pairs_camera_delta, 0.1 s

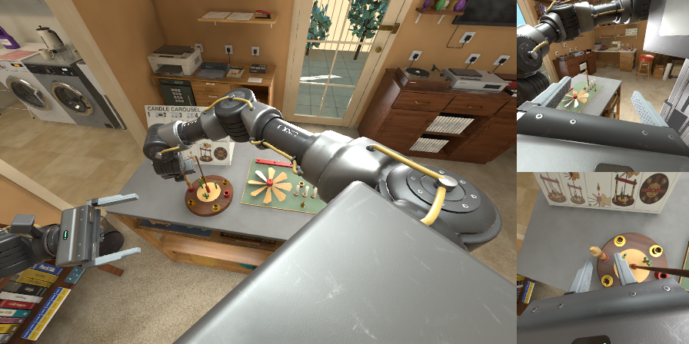R -307 5 767, -17 16 97, 95 -23 21, 40. L -281 114 414, 95 -19 25, 28 89 -37, 110. Base. Head -39 50. Camera 758, 0 -64 -76

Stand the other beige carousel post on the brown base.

R: position x=+26 y=+22 z=-16 rotation rx=+0.0 ry=+0.7 rz=+0.8 | L: position x=+0 y=+0 z=+0 | base forward=+0 left=+0 turn_left=+0.0
